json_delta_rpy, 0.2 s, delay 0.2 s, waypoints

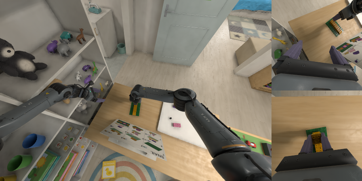R 562 -113 78, 29 -13 -95, -41 -91 0, 31. L 613 173 235, 13 -54 -83, -96 -29 4, 94. Base. Camera 224 -17 889, 48 -13 -87, -26 -97 0

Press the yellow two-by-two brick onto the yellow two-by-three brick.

{"right": {"position": {"x": 2.1, "y": 3.3, "z": -4.7}, "rotation": {"roll": 0.1, "pitch": -0.4, "yaw": 0.7}, "grip": 0.00}, "left": {"position": {"x": -0.2, "y": -0.3, "z": -0.1}}, "base": {"forward": 0.1, "left": 0.0, "turn_left": 0.0}}
